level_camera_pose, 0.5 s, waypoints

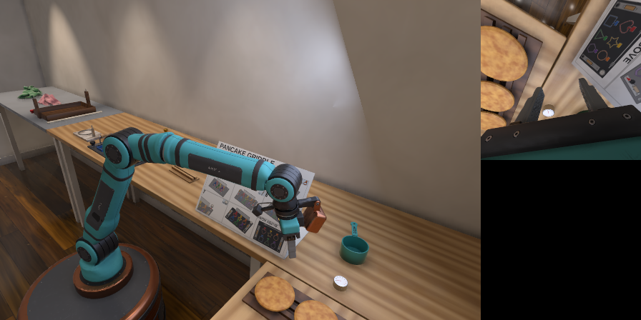R 166 602 660, 17 99 1, -5 0 100, 63. Base. Camera 695, 1 43 90, 100 -3 0
R542651415517599501495500600063 B500500500

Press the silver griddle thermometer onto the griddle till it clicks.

R579655399500600500495500600062
